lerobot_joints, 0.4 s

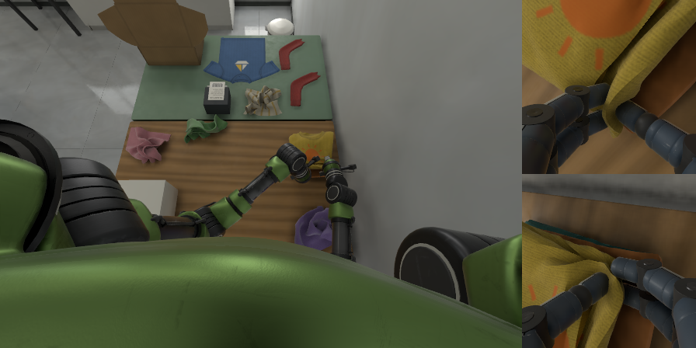R joints 1 -25 112 29 -21 127, 469 -229 63, 52 -16 -84, -80 -43 -42, 1, tips 0 -7 144, 12 10 146, -12 12 146. L joints -42 3 97 22 -83 76, 443 -99 63, 50 -3 -87, -66 -67 -35, 1, tips 0 13 143, 12 -6 147, -12 -5 147. Torso joints 672. Base. Camera 86 8 871, 35 5 -93, 15 -99 0
{"right_j1.pos": 1.0, "right_j2.pos": -25.0, "right_j3.pos": 111.7, "right_j4.pos": 28.6, "right_j5.pos": -21.1, "right_j6.pos": 126.8, "right_grip.pos": 1, "right_thumb_x.pos": 0.0, "right_thumb_y.pos": -7.1, "right_thumb_z.pos": 144.1, "right_index_x.pos": 11.5, "right_index_y.pos": 10.3, "right_index_z.pos": 145.9, "right_middle_x.pos": -11.5, "right_middle_y.pos": 11.7, "right_middle_z.pos": 146.0, "left_j1.pos": -41.6, "left_j2.pos": 2.7, "left_j3.pos": 97.0, "left_j4.pos": 21.7, "left_j5.pos": -83.3, "left_j6.pos": 76.3, "left_grip.pos": 1, "left_thumb_x.pos": 0.0, "left_thumb_y.pos": 13.3, "left_thumb_z.pos": 143.0, "left_index_x.pos": 11.5, "left_index_y.pos": -5.6, "left_index_z.pos": 147.2, "left_middle_x.pos": -11.5, "left_middle_y.pos": -4.9, "left_middle_z.pos": 147.1, "t1.pos": 671.8, "forward.pos": 0.0, "left.pos": 0.0, "turn_left.pos": 0.0}

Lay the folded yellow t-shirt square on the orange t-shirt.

{"right_j1.pos": 1.1, "right_j2.pos": -25.0, "right_j3.pos": 111.5, "right_j4.pos": 29.0, "right_j5.pos": -21.0, "right_j6.pos": 126.4, "right_grip.pos": 8, "right_thumb_x.pos": 0.0, "right_thumb_y.pos": -19.4, "right_thumb_z.pos": 145.1, "right_index_x.pos": 11.5, "right_index_y.pos": 19.3, "right_index_z.pos": 145.9, "right_middle_x.pos": -11.5, "right_middle_y.pos": 19.7, "right_middle_z.pos": 145.9, "left_j1.pos": -41.6, "left_j2.pos": 2.6, "left_j3.pos": 96.9, "left_j4.pos": 21.8, "left_j5.pos": -83.3, "left_j6.pos": 76.1, "left_grip.pos": 9, "left_thumb_x.pos": 0.0, "left_thumb_y.pos": 20.3, "left_thumb_z.pos": 145.0, "left_index_x.pos": 11.5, "left_index_y.pos": -18.8, "left_index_z.pos": 146.2, "left_middle_x.pos": -11.5, "left_middle_y.pos": -19.3, "left_middle_z.pos": 146.2, "t1.pos": 671.6, "forward.pos": 0.0, "left.pos": 0.0, "turn_left.pos": 0.0}
